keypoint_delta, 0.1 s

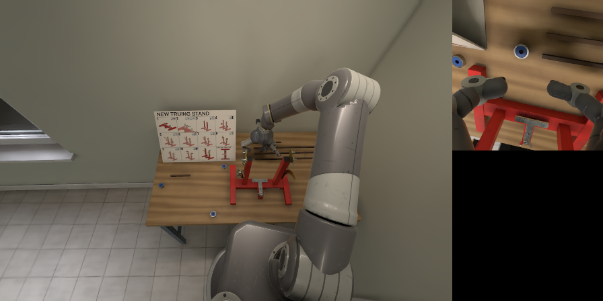R 157 880 577, -15 99 -5, 98 15 9, 48, tips 0 -37 158, 30 124 157, 0 34 160, -30 125 157. Base. Camera 980, 0 83 55, 100 0 0

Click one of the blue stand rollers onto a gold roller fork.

R467530502522510498529496521t500499500i500500500m500500500r500499500 B500500500
